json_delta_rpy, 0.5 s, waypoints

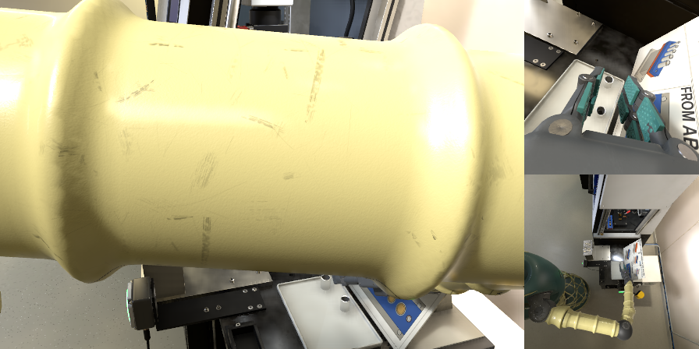R 753 -57 105, 15 80 -58, 98 -18 0, 35. Camera 205 -518 630, 53 74 -41, 81 -59 0

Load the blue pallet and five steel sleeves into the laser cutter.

{"arm": {"position": {"x": -4.0, "y": -12.2, "z": -21.8}, "rotation": {"roll": 0.2, "pitch": -0.1, "yaw": -0.6}}}
